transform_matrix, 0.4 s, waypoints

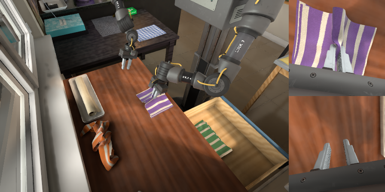R 466 -202 912, 38 12 -92, 93 -3 38, 29. L 408 67 850, 25 -8 -96, 2 -100 8, 8. Camera 783 602 1606, -32 -57 -76, -86 51 -1
right matrix: -0.018 0.925 0.379 0.466 0.992 -0.032 0.124 -0.202 0.127 0.378 -0.917 0.912; gripper: 0.029
left matrix: 0.967 0.017 0.253 0.408 0.037 -0.996 -0.075 0.067 0.251 0.082 -0.964 0.850; gripper: 0.008

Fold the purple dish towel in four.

right gripper: 0.030
left matrix: 0.967 0.017 0.253 0.406 0.058 -0.987 -0.153 0.074 0.247 0.162 -0.955 0.882; gripper: 0.004
